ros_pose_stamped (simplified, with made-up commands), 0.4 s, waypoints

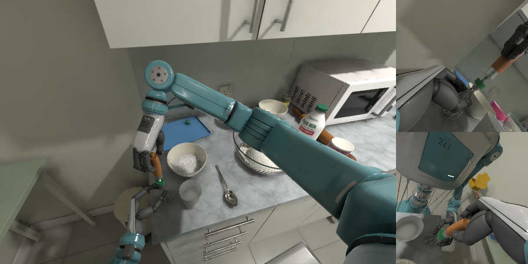R 412 -22 213, -1 1 -100, -70 71 2, 21, tips 15 28 124, 21 65 125, 4 64 125. L 409 -16 73, 39 -92 3, -92 -39 -2, 17, tips 16 -29 124, 21 -59 125, 5 -63 125. Base. Head -22 41. Camera 117 -32 558, 70 -28 -66, -37 -93 0
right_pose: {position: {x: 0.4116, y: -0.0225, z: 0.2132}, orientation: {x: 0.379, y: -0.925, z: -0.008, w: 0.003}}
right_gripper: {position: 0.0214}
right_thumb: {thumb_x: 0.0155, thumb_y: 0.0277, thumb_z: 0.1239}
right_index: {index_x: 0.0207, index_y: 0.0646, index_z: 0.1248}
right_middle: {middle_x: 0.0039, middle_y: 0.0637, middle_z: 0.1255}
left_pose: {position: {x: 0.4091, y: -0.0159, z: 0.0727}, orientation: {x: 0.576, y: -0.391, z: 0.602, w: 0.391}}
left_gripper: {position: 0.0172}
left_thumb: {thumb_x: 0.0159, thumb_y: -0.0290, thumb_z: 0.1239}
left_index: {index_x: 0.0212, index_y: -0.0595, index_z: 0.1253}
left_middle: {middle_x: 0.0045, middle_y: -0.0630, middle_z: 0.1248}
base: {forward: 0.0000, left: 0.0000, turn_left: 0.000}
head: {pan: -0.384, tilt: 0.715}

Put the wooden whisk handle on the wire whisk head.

right_pose: {position: {x: 0.4106, y: -0.0223, z: 0.2100}, orientation: {x: 0.379, y: -0.925, z: -0.008, w: 0.004}}
right_gripper: {position: 0.0066}
right_thumb: {thumb_x: 0.0161, thumb_y: 0.0446, thumb_z: 0.1190}
right_index: {index_x: 0.0203, index_y: 0.0551, index_z: 0.1219}
right_middle: {middle_x: 0.0044, middle_y: 0.0575, middle_z: 0.1231}
left_pose: {position: {x: 0.4089, y: -0.0158, z: 0.0719}, orientation: {x: 0.577, y: -0.391, z: 0.601, w: 0.391}}
left_gripper: {position: 0.0022}
left_thumb: {thumb_x: 0.0162, thumb_y: -0.0521, thumb_z: 0.1159}
left_index: {index_x: 0.0199, index_y: -0.0448, index_z: 0.1195}
left_middle: {middle_x: 0.0048, middle_y: -0.0513, middle_z: 0.1193}
base: {forward: -0.0001, left: 0.0001, turn_left: 0.000}
head: {pan: -0.382, tilt: 0.715}
